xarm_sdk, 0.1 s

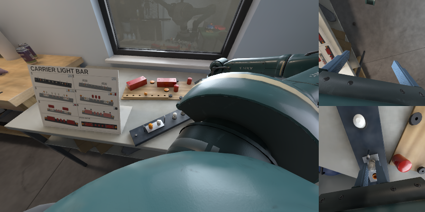R 155 -585 51, 0 0 -100, 92 -39 0, 19. L 482 232 285, 0 0 -100, 0 100 0, 110. Base. Head -52 46. Camera 79 -62 475, 43 -55 -72, -78 -62 0
right.set_servo_cartesian([154.8, -585.2, 51.0, 179.9, -0.1, 67.1])
right.set_gripper_position(143)
left.set_servo_cartesian([482.0, 231.6, 285.3, -179.9, 0.0, 180.0])
left.set_gripper_position(850)
base.move(0.0, 0.0, 0.0)
head.move(-51.5, 45.8)

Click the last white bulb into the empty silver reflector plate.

right.set_servo_cartesian([154.9, -585.3, 35.2, 179.9, -0.1, 67.6])
right.set_gripper_position(82)
left.set_servo_cartesian([482.2, 231.1, 285.3, -180.0, 0.0, 180.0])
base.move(0.1, 0.0, 0.0)
